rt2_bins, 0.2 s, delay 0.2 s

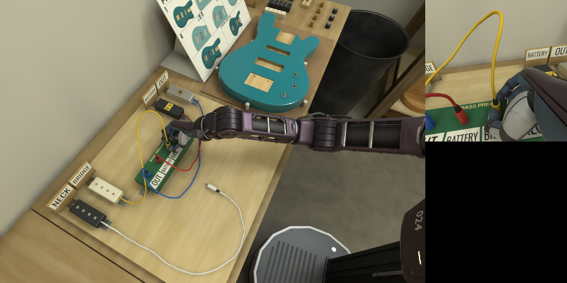R 656 -78 44, 37 61 -70, 86 -52 0, 1, tips 14 29 90, 16 48 92, 5 38 53, -9 36 47, -18 35 43. Base. Camera 414 196 656, 18 -48 -86, -93 -38 1

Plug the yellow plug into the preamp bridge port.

0 128 128 126 128 128 128 255 128 128 128 128 128 128 128 128 128 128 128 128 128 128 128 128 128 128
